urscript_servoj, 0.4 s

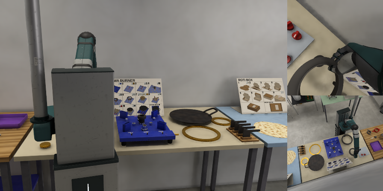R joints 11 48 86 32 0, 637 -95 937, -38 8 -92, 90 -18 -39, 19, tips 16 30 124, 24 63 125, 5 64 125. Torso joints 708. Base. Camera -1115 62 1464, 92 -29 -26, -29 -96 3
servoj([0.1897, 0.8366, 1.4966, 0.5596, 0.0062])
rq_move(204)
set_thumb([0.016, 0.030, 0.124])
set_index([0.024, 0.063, 0.125])
set_middle([0.005, 0.064, 0.125])
set_torso([0.708])
set_base([0.000, 0.000, 0.0000])

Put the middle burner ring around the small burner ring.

servoj([0.1913, 0.8031, 1.4894, 0.6145, 0.0045])
rq_move(244)
set_thumb([0.021, 0.066, 0.107])
set_index([0.020, 0.040, 0.115])
set_middle([0.004, 0.052, 0.120])
set_base([0.000, 0.000, 0.0004])
